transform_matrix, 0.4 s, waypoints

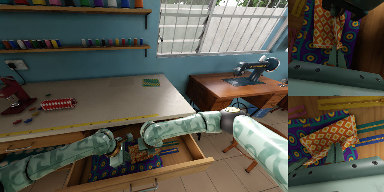R 475 -85 44, 18 0 -98, 0 -100 0, 2. L 449 23 43, 1 -43 -90, -100 -1 0, 2. Base. Head -10 35. Camera 219 -15 587, 81 -14 -57, -17 -98 0
right matrix: 0.984 -0.001 0.176 0.475 -0.002 -1.000 0.002 -0.085 0.176 -0.003 -0.984 0.044; gripper: 0.002
left matrix: 0.007 -1.000 0.007 0.449 -0.905 -0.010 -0.426 0.023 0.426 -0.003 -0.905 0.043; gripper: 0.002
base: 0.000 0.000 0.000
head: -0.174 0.612

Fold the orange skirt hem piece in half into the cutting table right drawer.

right matrix: 0.985 0.005 0.174 0.495 0.004 -1.000 0.006 -0.085 0.174 -0.005 -0.985 0.088
left matrix: 0.004 -1.000 0.012 0.475 -0.904 -0.009 -0.427 0.023 0.427 -0.009 -0.904 0.086; gripper: 0.000
head: -0.176 0.612
